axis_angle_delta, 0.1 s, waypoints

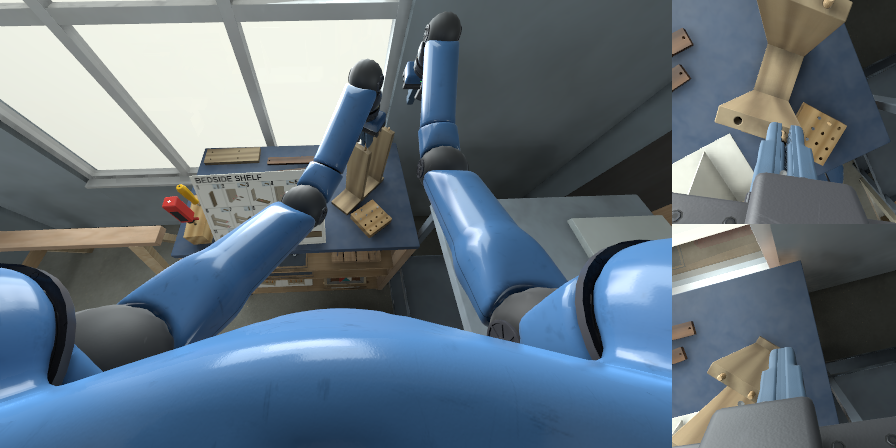R 794 -276 1220, 37 -2 -93, -6 -100 0, 0. L 661 -125 1169, 21 -15 -97, -60 -80 0, 6. Base. Head -2 62. Camera 95 -3 1677, 47 -2 -88, -4 -100 0

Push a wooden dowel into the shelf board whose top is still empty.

right position: -0.1 0.1 0.0; rotation: 0.04 0.79 0.62 0.3; gripper: 0.0
left position: 0.0 0.0 -0.3; rotation: -1.00 -0.02 -0.02 0.6; gripper: 0.0
base: 0.0 0.0 0.0
head: 0.4 -0.2
